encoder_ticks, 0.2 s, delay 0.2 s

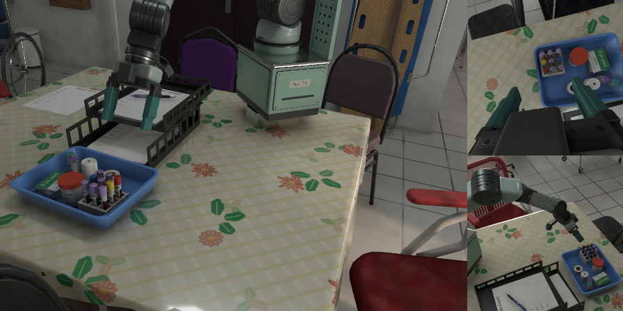R joints -8 52 34 88 -48 23 22, 556 312 956, 35 33 -88, 68 -73 0, 91. Camera 663 1093 1316, -37 -78 -50, -92 40 5
1958,2635,2432,3052,1504,2307,2302,91

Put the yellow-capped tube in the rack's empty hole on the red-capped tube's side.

1982,2619,2472,3053,1542,2395,2262,93
